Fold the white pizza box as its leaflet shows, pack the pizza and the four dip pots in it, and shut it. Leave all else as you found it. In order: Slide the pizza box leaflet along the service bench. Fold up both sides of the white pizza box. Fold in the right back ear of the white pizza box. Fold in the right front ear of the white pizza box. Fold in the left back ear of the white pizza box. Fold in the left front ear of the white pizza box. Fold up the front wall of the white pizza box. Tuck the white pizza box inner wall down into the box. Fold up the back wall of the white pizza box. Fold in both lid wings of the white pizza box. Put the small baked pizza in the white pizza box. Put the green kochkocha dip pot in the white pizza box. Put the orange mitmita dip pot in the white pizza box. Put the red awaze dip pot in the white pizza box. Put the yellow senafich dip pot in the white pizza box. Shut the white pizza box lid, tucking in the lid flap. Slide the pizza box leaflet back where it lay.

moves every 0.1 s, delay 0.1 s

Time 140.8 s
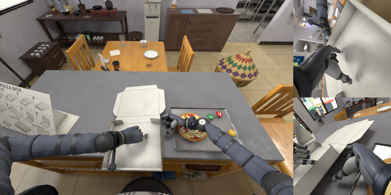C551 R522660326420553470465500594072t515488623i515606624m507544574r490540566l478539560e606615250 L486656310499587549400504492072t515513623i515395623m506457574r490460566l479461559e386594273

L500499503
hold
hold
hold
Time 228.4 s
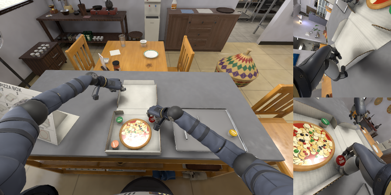C551 R509662338494600506430491571020t515522624i515570625m506546563r490543556l478542551e590618266 L451652388500591542400503495014t517474606i517433607m506457574r490459566l479461560e404583298

Rt500498500i500502500r500499500
Rt500497500i500503500
Rt500496500i500504500
Rt500491500i500509500m500499505r500500503l500498504
Rt500493500m500498507r500499503l500499503
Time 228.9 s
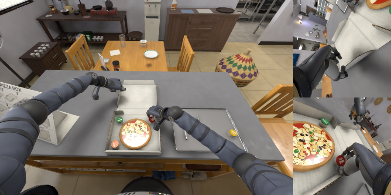C551 R509662338494600506430491571026t515519624i515574625m506546563r490542556l478542551e590618266 L451652388500591542400503495014t517474606i517433607m506457574r490459566l479461560e404583298

Rm500498507r500499507l501498506
Rm500500506l500500503
Rt499497500m500500505l500500503
Rr500500502l500500502
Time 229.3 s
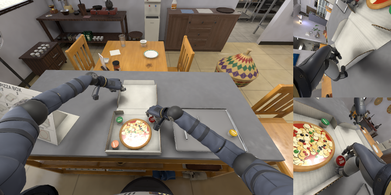C551 R509662338494600506430491571034t515513624i515581625m506543571r490541562l478540556e590618266 L451652388500591542400503495014t517474606i517433607m506457574r490459566l479461560e404583298

Rr500500502
Rr500500502
R501496500l501500501
R501477500t499498500
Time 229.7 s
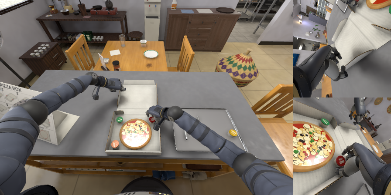C551 R509662338494600506430492571035t515512625i515582625m506544574r490541565l478540558e590618266 L451652388500591542400503495014t517474606i517433607m506457574r490459566l479461560e404583298

R504459499r500499501
R522469495500502500500t500499500l500499501
R543488492500504499500t500501500
R552498490500505500500
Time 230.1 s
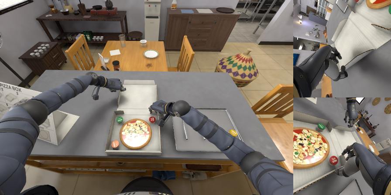C551 R516650336494600506432492573037t515510625i515582625m506544574r490540566l479539559e595615266 L451652388500591542400503495014t517474606i517433607m506457574r490459566l479461560e405583298

R553498490500506500500
R552498490500506500500
R551498490499505500500
R551499490499505500500
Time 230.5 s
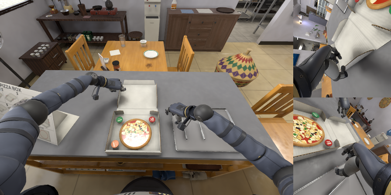C551 R539649332495600507438491578036t515511625i515582625m506544574r490540566l478539560e611608255 L451652388500591542400503495014t517474606i517433607m506457574r490459566l479461560e404583299

R551499490500505500500
R552498490500505500500
R552498490500505500500
R551498490500505500500
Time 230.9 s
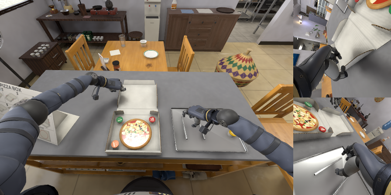C551 R562648328495600507445491583036t515511625i515582625m506544574r490540566l478539560e625595243 L451652388500591542400503495014t517474606i517433607m506457574r490459566l479461560e404583299

R551498490500506500500
R552498490500506500500
R552498490499505500500
R552499490499505500500
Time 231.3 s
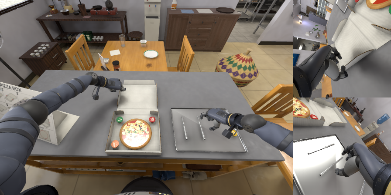C551 R585647323496600508452491587036t515511625i515582625m506544574r490540566l478539560e635577234 L451652388500591542400503495014t517474606i517433607m506457574r490459566l479461560e404583299

R550499490500505500500
R545501491500504499500
R540503492
R537505493499501500500
